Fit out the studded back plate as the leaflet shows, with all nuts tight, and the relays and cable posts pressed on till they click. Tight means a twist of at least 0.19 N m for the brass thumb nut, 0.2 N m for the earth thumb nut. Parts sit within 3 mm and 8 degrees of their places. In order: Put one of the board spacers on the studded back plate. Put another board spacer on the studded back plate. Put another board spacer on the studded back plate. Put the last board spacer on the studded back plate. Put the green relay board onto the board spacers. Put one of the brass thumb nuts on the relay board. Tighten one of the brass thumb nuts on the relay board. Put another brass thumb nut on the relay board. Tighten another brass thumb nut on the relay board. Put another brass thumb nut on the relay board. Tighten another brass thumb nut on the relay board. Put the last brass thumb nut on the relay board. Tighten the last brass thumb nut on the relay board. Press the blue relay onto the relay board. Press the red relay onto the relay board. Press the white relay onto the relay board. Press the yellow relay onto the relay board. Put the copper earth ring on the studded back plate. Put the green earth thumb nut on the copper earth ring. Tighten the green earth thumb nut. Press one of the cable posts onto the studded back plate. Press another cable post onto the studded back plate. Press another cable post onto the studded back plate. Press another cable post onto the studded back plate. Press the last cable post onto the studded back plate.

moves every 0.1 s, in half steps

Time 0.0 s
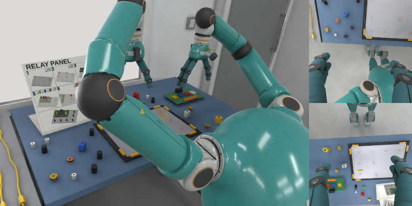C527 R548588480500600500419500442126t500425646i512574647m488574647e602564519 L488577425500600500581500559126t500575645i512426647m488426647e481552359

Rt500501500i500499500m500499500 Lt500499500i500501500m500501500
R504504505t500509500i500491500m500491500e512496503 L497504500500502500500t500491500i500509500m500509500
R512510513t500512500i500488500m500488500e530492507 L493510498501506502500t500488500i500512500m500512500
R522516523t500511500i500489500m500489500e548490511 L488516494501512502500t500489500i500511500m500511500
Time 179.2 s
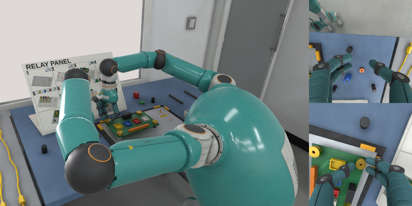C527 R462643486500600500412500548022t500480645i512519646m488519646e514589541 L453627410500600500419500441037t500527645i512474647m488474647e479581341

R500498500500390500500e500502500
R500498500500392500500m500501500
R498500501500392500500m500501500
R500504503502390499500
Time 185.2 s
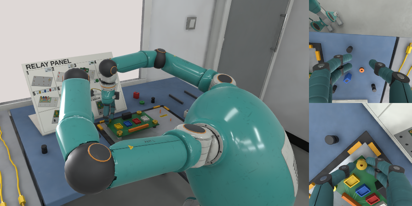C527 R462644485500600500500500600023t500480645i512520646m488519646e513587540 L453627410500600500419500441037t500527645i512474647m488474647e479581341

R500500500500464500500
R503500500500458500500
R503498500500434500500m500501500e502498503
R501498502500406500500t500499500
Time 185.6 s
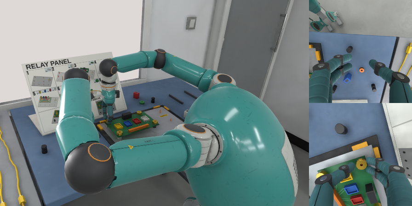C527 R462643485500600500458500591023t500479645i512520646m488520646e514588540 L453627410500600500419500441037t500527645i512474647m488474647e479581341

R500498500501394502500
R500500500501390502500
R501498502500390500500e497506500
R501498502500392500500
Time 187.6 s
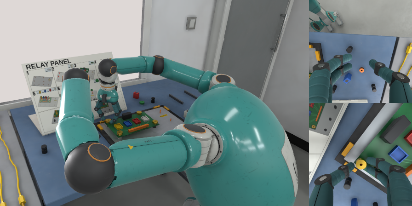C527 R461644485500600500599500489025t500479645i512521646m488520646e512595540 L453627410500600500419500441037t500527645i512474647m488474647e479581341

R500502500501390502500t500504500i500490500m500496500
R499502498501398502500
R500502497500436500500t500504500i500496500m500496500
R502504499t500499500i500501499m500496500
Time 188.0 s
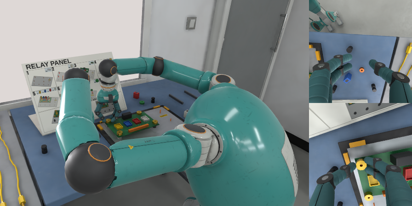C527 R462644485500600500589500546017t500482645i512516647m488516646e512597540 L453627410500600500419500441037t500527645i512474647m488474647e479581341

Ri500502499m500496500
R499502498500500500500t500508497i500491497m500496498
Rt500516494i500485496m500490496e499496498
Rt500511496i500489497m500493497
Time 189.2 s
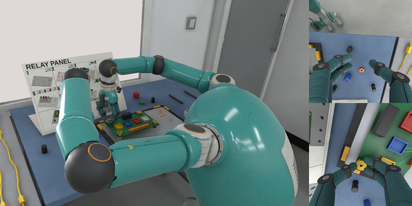C527 R462644486500600501583500445013t500484645i512515647m488514646e512595540 L453626410500600500419500441037t500527645i512474647m488474647e479581341

R501500502500610500500t500521489i500481491m500484493
R501500502499610498500
R502500499500610500500i500481492e501494502
R502500499500608500500
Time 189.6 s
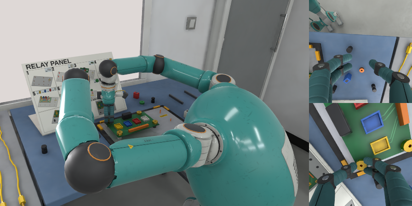C527 R462645486500600500525500403013t500484644i512514646m488514645e513594541 L453627410500600500419500441037t500527645i512474647m488474647e479580341

R503500500498608501500
R502500499498610501500e502492503
R502500499500610500500
R502498499499610498500
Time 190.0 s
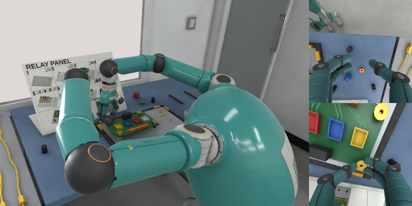C527 R462645486500600500446500416013t500484644i512514646m488514645e513593541 L453627410500600500419500441037t500527645i512474647m488474647e479581341

R502500499499610498500
R500500497500610500500e502488499
R500498497500608500500
R500500497500608500500
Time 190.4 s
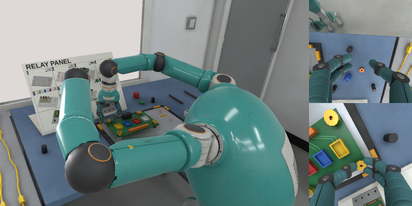C527 R462645486500600500400500494013t500484644i512514646m488514645e513592541 L453627410500600500419500441037t500527645i512474647m488474647e479581341

R500500497500610500500
R500498497500610500500e502488499
R500498497500608500500
R498498497500610500500
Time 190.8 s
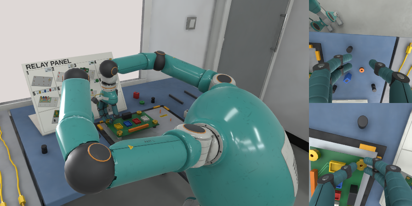C527 R462645485500600500428500569013t500484644i512514646m488514645e513590541 L453627410500600500419500441037t500527645i512474647m488474647e479581341

R498498497498610501500
R499498498498610501500e503488500
R499498498499608498500
R497498500499602498500t500516493i500485494m500489496
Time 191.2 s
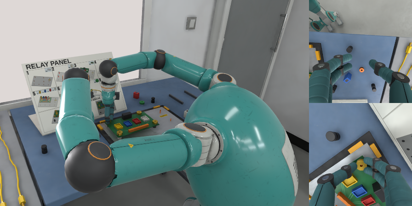C527 R462645485500600500502500600013t500484644i512515646m488514646e513588540 L453627410500600500419500441037t500527645i512474647m488474647e479580341

R499498498500564500500t500505498i500495498m500496499
Rt500499500i500501500m500501500
R499496498t500498500i500502500m500502500
R500496500500498500500t500497500i500502500m500503500
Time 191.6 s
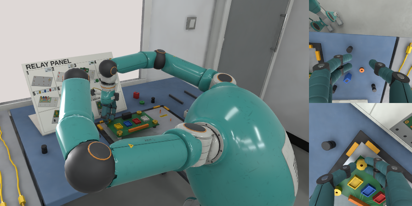C527 R462644485500600500521500598017t500483644i512517647m488516646e513588540 L453627410500600500419500441037t500527645i512474647m488474647e479580341

R500498500500486500500
R500498500500472500500t500499500i500501499m500501499
R500500500500466500500m500500499
R500500500500464500500
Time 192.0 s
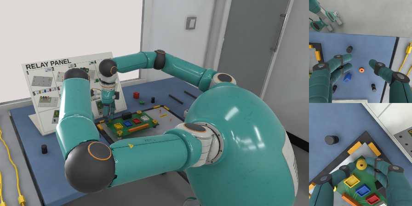C527 R462644485500600500500500600020t500481644i512518646m488518646e513588540 L453627410500600500419500441037t500527645i512474647m488474647e479580341

R503500500500464500500e501496502
R501500502500460500500
R500498500500436500500
R500498500500410500500
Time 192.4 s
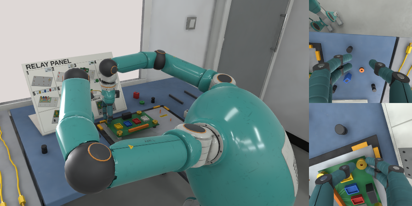C527 R462643485500600500459500591020t500481644i512519646m488518645e513589540 L453627410500600500419500441037t500527645i512474647m488474647e479580341

R501498502501398502500t500499500i500502500m500501500
R501498502500394500500t500498501i500502501m500502501e502500503
R501498502500394500500
R501498502500394500500t500498501m500502501
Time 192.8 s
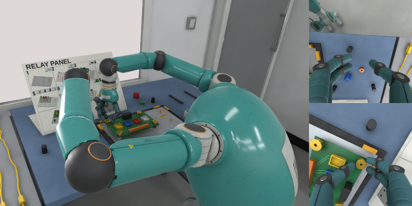C527 R462643485500600500406500534024t500479645i512521647m488520646e513590541 L453627410500600500419500441037t500527645i512474647m488474647e479580341

R501500502500394500500
R498500501501394502500
R501500502501394502500e501500502
R500500500500394500500 Le500504500
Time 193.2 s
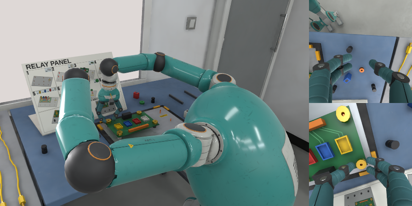C527 R462643486499600500411499455025t500478645i512521647m488520646e513592541 L453627410500600500419500441037t500527645i512474647m488474647e479580341

R498500501502396499500
R498502501502396499500e499502498
R498496501501394502500
R498500501500394500500
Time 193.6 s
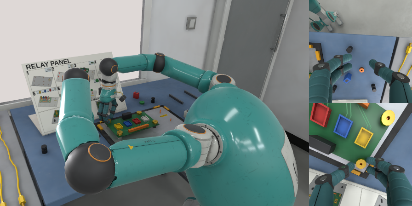C527 R462643486500600500460500408025t500478645i512521647m488520646e513592541 L453627410500600500419500441037t500527645i512474647m488474647e479581341

R498502501500394500500
R497500500500394500500
R499500498500394500500e498502497
R499502498500396500500
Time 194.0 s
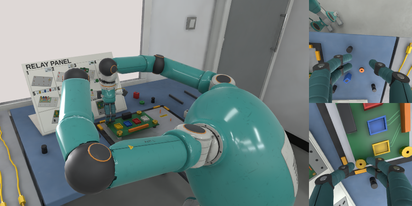C527 R462643486500600500548500412025t500478645i512521647m488520646e512594540 L453627410500600500419500441037t500527645i512474647m488474647e479581341

R498502501501396502500
R500504500501394502500e501500502
R499502498500392500500
R499500498500394500500t500504500i500495500m500496500
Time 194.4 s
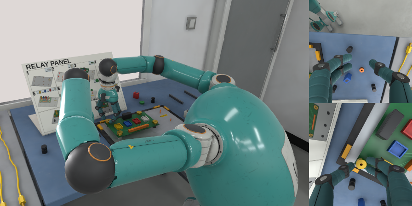C527 R461644486500600500596500474025t500478645i512521647m488520646e512595540 L453627410500600500419500441037t500527645i512474647m488474647e479580341

R499504498500394500500t500505500m500495500
R500502497501402502500t500505500i500494500
R502504499501440502500t500505500i500494500m500495500e500498500
R500504500500478500500t500504498i500496498m500497499
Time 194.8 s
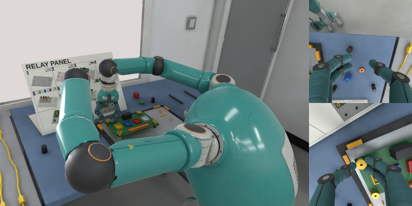C527 R462644485500600500595500530017t500482646i512517648m488516647e512596540 L453627410500600500419500441037t500527645i512474647m488474647e479580341

Rt500513494i500489495m500491496
Rt500522489i500483492m500484493
Rt500524489i500481492m500483493
Rt500520491i500483493m500485494
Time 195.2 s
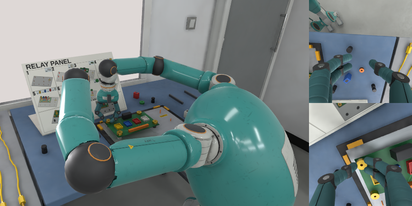C527 R461644485500600500595500530013t500485644i512516646m488515646e512596540 L453627410500600500419500441037t500527645i512474647m488474647e479580341

R501502502500508500500t500517492i500485494m500487495
R501502502500546500500t500519491i500483493m500485494
R501502502500588500500t500521489i500481492m500483493
R501504502499606498500t500521490
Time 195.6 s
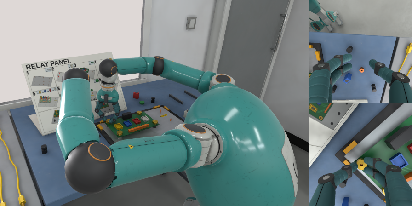C527 R461644486499600500599501487012t500486644i512515646m488515646e512596540 L453627410500600500419500441037t500527645i512474647m488474647e479580341

R501504502499610498500e500494500
R501504502500612497500
R503506500499610498500t500517492i500483492
R500508500499610498500i500485494m500486495
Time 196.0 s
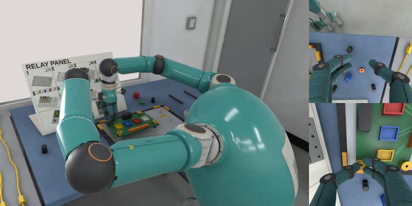C527 R462644486499600500565500424005t500491642i512513645m488513645e513595541 L453627410500600500419500441037t500527645i512474647m488474647e479580341

R500508500499612498500t500514493m500486494e500498500
R500508500499610498500e500496500
R500508500499610498500t500516492i500484493m500485493e501496502
R502508499499612498500e501498502
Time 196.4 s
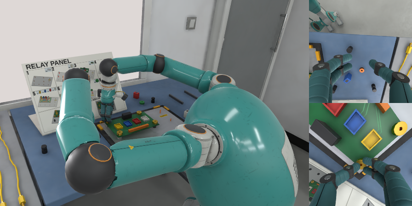C527 R462644486500600500478500403005t500491642i512513646m488513645e513594541 L453627410500600500419500441037t500527645i512474647m488474647e479581341

R502508499500612500500e500500500
R502508499500610500500e501500502
R502508499497610500500e504496505
R502508499497612500500
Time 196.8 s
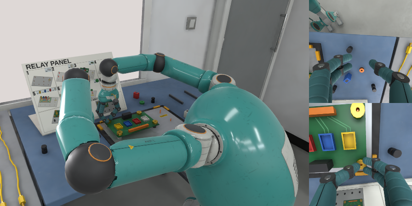C527 R462644486500600500413500451005t500491642i512513646m488513645e513592541 L453627410500600500419500441037t500527645i512474647m488474647e479581341

R500508497498612501500
R500508497500612500500
R500508497497606500500
R500508497498588501500e501496502
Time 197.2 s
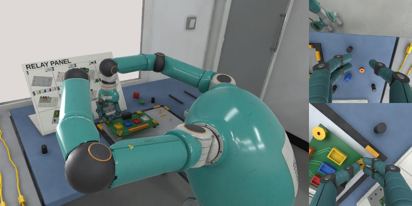C527 R462644486500600500404500528005t500491642i512513646m488513645e513592541 L453627410500600500419500441037t500527645i512474647m488474647e479580341

R500508497500568500500e503490500
R500508497500558500500e500496500 Le500500500
R500508497500556500500
R499508498500542500500
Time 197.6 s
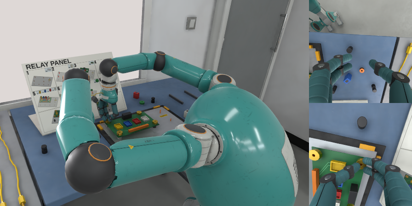C527 R462644485500600500424500565005t500491642i512513646m488513645e513590541 L453627410500600500419500441037t500527645i512474647m488474647e479581341

R499508498500528500500
R500508497500522500500
R500508497500520500500
R499508498500518500500
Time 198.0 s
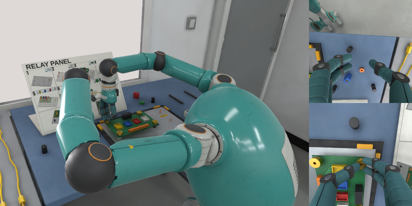C527 R462644485500600500435500576005t500491642i512513646m488513645e513590540 L453627410500600500419500441037t500527645i512474647m488474647e479580341

R499508498500518500500
R499508498500520500500
R500508497500520500500
R500508497500520500500
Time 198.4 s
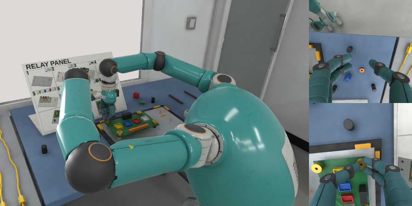C527 R462644485500600500447500585005t500491642i512513646m488513645e513590540 L453627410500600500419500441037t500527645i512474647m488474647e479580341

R499508498500520500500
R499508498500520500500
R499508498500520500500
R499508498500520500500
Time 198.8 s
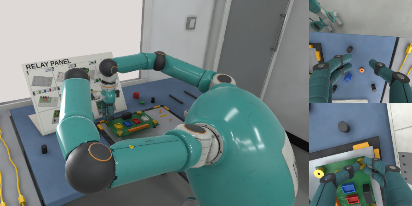C527 R462644485500600500459500591005t500491642i512513646m488513645e513590540 L453627410500600500419500441037t500527645i512474647m488474647e479580341

R499508498500522500500
R499508498500522500500
R499508498500520500500
R499508498500520500500
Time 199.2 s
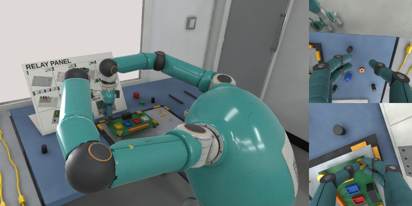C527 R462644485500600500471500596005t500491642i512513646m488513645e513590540 L453627410500600500419500441037t500527645i512474647m488474647e479580341

R499508498500522500500e500496500
R499508498500522500500e502494499 Le500500500
R499508498500520500500
R498502501500496500500 L498504501e498504501
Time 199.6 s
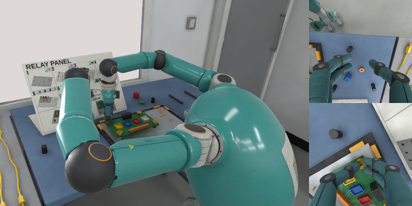C527 R462644485500600500484500599005t500491642i512513646m488513645e513589540 L453627410500600500419500441037t500527645i512474647m488474647e479580341

hold
R499502498
hold
hold
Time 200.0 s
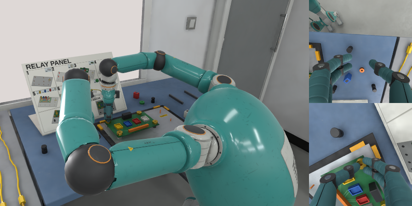C527 R462644485500600500480500598005t500491642i512512646m488513645e513590541 L453627410500600500419500441037t500527645i512474647m488474647e479582341

Rt500515492m500485494 L498502507499494498500
Rt500508496i500491496m500491496 L493504518499486498500
Rt500496501i500501499m500501500 L489506526500478500500
R500500500t500490503i500506501m500506501 L487508535500472500500
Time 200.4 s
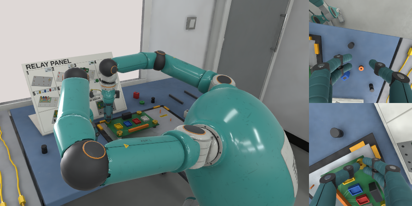C527 R462643485500600500480500598006t500490642i512513645m488513645e513590540 L452628415501600500427500431037t500527645i512474647m488474647e476582344

R500486500t500485503i500510501m500510501 L484510545500468500500
R504472502500496500500t500484504i500511502m500511502 L481512552500468500500
R522468516500484500500t500491502i500506501m500506501 L481512554500468500500
R547474532500468500500t500498500i500502500m500502500 L481514557500468500500
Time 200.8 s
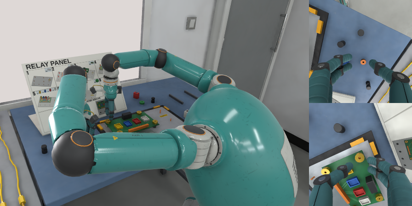C527 R464639487500600500475500597030t500475646i512522647m488523647e515588542 L448630424501600500444500417037t500527645i512474647m488474647e469583354

R566482548500448500500t500502500m500499500 L479514558501470502500
R575488556500432500500e556494571 L479514558501470502500e474500552
R579492558500424500500t500501500 L481514554500468500500e477498552
R578494557502424499500 L483516550500468500500
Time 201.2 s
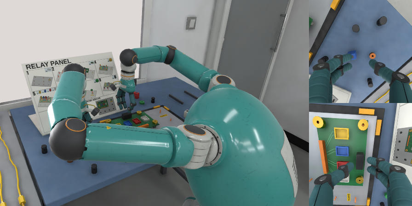C527 R480635498499600500433500574028t500477646i512522647m488522647e527586557 L444634437501600500465500406037t500527645i512474647m488474647e463584366

R575498553502424499500 L486518541501470502500
R565504546500428497500 L488520531501472502500
R544512532500442497500 L493518518500476500500
R523518518500458500500 L498516507500482500500
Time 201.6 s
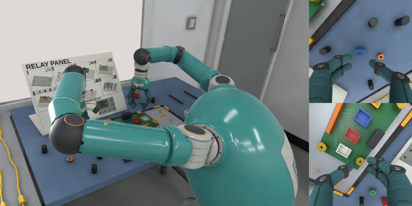C527 R494637509499600500404500527028t500477646i512522647m488522647e539589568 L441638444501600499487500401037t500527645i512474647m488474647e460585372

R508514507500478500500 L500510500500490500500
hold
hold
hold
